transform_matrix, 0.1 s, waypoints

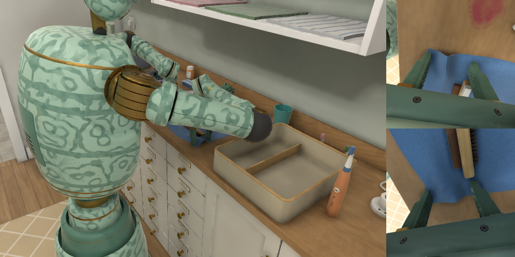R 395 -103 13, 0 0 -100, 100 0 0, 60. L 393 118 13, 0 0 -100, 100 -1 0, 58. Base. Camera -200 -851 600, 52 70 -49, 81 -58 3
right matrix: 0.001 1.000 0.000 0.395 1.000 -0.001 -0.003 -0.103 -0.003 0.000 -1.000 0.013; gripper: 0.060
left matrix: 0.007 1.000 0.000 0.393 1.000 -0.007 0.001 0.118 0.001 0.000 -1.000 0.013; gripper: 0.058
base: 0.000 0.000 0.000

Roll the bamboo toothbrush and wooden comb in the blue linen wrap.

right matrix: 0.006 1.000 0.001 0.398 1.000 -0.006 0.001 -0.104 0.001 0.001 -1.000 0.011; gripper: 0.053
left matrix: 0.007 1.000 0.002 0.396 1.000 -0.007 -0.001 0.118 -0.001 0.003 -1.000 0.010; gripper: 0.051
